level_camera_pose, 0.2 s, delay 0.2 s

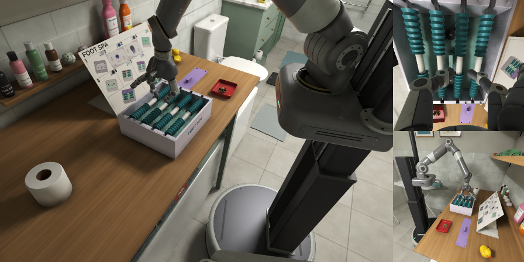R -101 586 804, -4 100 2, -87 -4 49, 28, tips 0 -21 176, 30 126 155, 0 31 178, -30 126 155. Base. Camera 731, 4 69 72, 100 -6 0
R475646451496600502413496549028t500500500i500500500m500500500r500500500 B500500500

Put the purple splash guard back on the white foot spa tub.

R475645451497600502413496549028t500500499
